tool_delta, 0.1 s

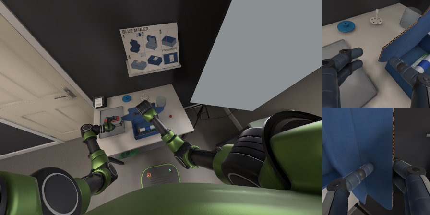R -138 722 469, -23 61 76, -18 -80 58, 10, tips 0 -13 146, 12 14 147, -12 14 147. L -356 813 405, 33 53 78, 92 0 -39, 46, tips 0 32 146, 12 -31 147, -12 -31 146. Base. Camera 1013, 0 84 54, 100 0 0

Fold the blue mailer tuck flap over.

R500486495487500500490t500513493i500489495m500489495 L500500500t500500500i500500500m500500500 B500500500
